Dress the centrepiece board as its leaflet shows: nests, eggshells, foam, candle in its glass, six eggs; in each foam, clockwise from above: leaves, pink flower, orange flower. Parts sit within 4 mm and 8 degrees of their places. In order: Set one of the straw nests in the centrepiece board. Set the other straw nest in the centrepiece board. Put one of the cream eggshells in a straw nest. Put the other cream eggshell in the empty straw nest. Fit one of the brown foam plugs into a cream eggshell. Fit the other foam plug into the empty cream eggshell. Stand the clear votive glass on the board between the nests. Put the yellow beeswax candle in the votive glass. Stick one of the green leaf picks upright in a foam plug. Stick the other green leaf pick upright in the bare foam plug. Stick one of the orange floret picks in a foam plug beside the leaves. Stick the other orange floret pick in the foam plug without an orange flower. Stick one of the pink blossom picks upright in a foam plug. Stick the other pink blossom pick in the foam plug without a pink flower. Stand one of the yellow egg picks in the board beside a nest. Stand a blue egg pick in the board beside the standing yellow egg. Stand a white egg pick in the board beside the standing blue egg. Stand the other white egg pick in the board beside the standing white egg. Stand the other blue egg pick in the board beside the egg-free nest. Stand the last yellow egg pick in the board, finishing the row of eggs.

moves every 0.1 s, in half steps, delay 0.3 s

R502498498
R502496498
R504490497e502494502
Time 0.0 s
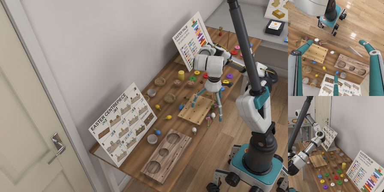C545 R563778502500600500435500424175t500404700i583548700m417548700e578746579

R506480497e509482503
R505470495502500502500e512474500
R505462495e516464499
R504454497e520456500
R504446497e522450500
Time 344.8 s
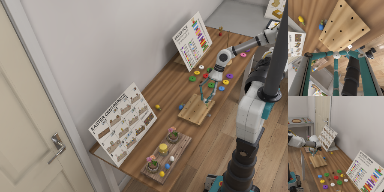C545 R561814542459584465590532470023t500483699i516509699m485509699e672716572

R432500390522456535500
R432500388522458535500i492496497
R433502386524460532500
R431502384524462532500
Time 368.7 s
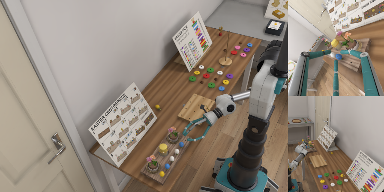C545 R526820496417536458526593528034t500475699i520512699m481511699e668799561

R454490595464520445500m498501501
R455490591464522443500
R455492589465526441500
R455492589467528441500
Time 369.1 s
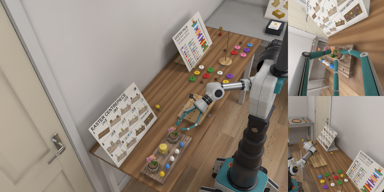C545 R519820512425549456552585507039t500474700i522513699m478513699e656798568

R455492589469530440500
R457492589471532440500
R457494589473532440500
R453496590477534439500
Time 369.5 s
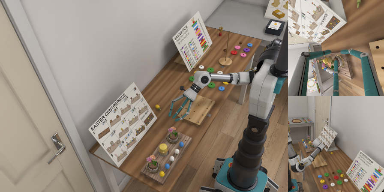C545 R511820530440566454580556477039t500474700i522513699m478513700e640795574

R451496592479534441500
R450498594482536442500
R450500598486534446500
R449502600489532449500e391428517
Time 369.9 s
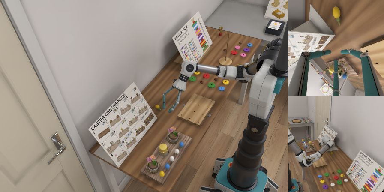C545 R504820547458577452586518453039t500474700i522513699m478513700e620788580

R447510593493528459500
R450518576494522468500
R465530541499514480500
R479532510500508490500
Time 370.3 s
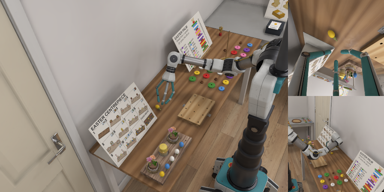C545 R497821563473583452578490438039t500474700i522513699m478513700e601775583

R493524493
R497510494
hold
hold
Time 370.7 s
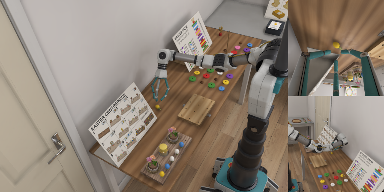C545 R491827570479585452570479432039t500474700i522513699m478513700e593770582

hold
hold
hold
hold
Re501482520
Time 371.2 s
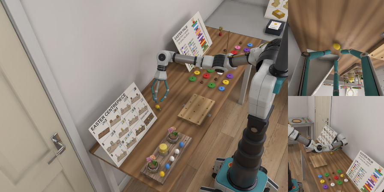C545 R490828570479585452570479432039t500474700i522513699m478513700e593770582

Re506470533
Re505460540
Re504460536
Re502460534
Re502460532
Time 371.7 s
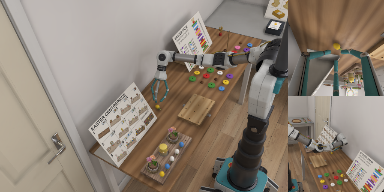C545 R490828570479585452570480432039t500474700i522513699m478513700e594766586

Re499460529
Re499458527
Re496458523
Re496458521
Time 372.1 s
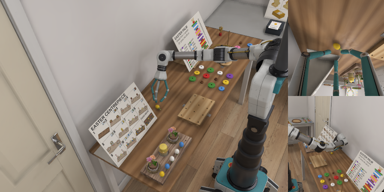C545 R490827570479585452570479432039t500474700i522513699m478513700e595759592

Re493458519
Re493458517
Re491458516
Re492462512
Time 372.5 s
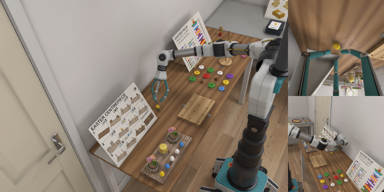C545 R490828570479585452570479432039t500474700i522513699m478513700e594751597

hold
hold
hold
hold
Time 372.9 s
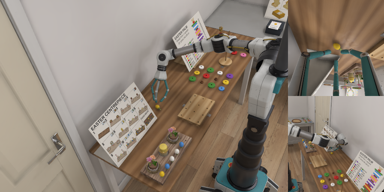C545 R490827570479585452570479432039t500474700i522513699m478513700e593744599

R502516502500498500500
R503532506
R503546504502496500500
R500544500
R498540490
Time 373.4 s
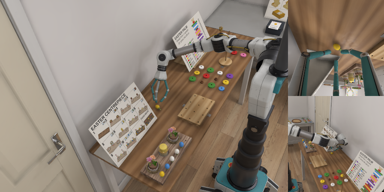C545 R491830570479585452571479433039t500474700i522513699m478513700e593746598

R498532486
R495522485
R496514489500500500500
hold
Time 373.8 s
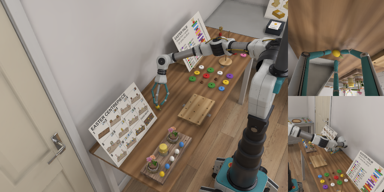C545 R490838570480585452572480433039t500474700i522513699m478513700e591750595

hold
hold
Rt500503500i499499500m503498500
Rt500505500i497498500m505497500
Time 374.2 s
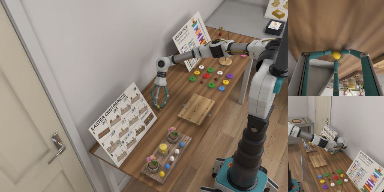C545 R490840569480585452572479433039t500474700i522513699m478513700e590751594

Rt500505500
Rt500505500i497498500m505497500
Rt500505500i497498500m505497500
Rt500505500i497498501m505497500
Rt500501500i496498501m500500499
